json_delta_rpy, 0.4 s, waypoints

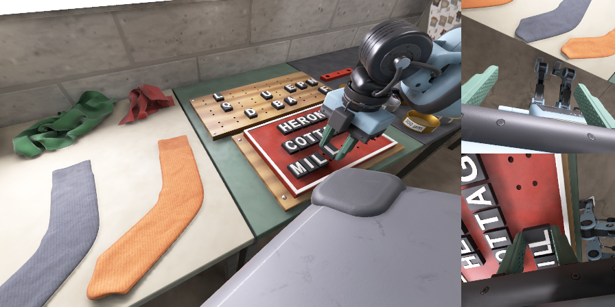R 304 -417 861, 0 0 -100, -98 19 0, 37. L 378 210 1134, 0 0 -100, 0 -100 0, 110. Base. Head -38 48. Camera 216 -48 1172, 53 -41 -74, -61 -79 0

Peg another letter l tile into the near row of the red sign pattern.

{"right": {"position": {"x": 0.5, "y": -1.6, "z": -16.1}, "rotation": {"roll": -0.7, "pitch": -0.4, "yaw": -0.3}, "grip": 0.00}, "left": {"position": {"x": 0.0, "y": -0.1, "z": 0.0}}, "base": {"forward": -0.1, "left": -0.4, "turn_left": 0.0}}
